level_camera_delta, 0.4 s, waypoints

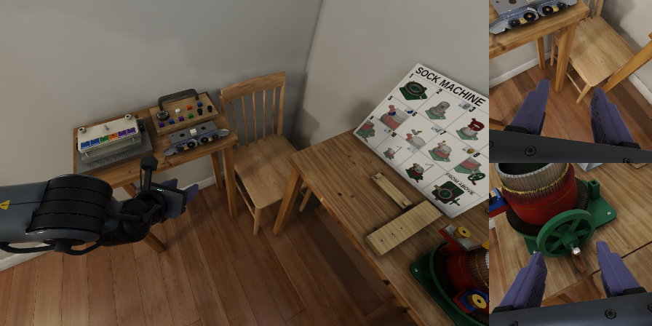R 617 504 -97, -9 57 81, 99 0 11, 60. L -160 476 279, 21 67 71, 96 0 -28, 50. Base. Camera 624, 0 80 60, 100 0 0

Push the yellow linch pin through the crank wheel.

R524510500477503499490 L500500500500500500500 B500500500
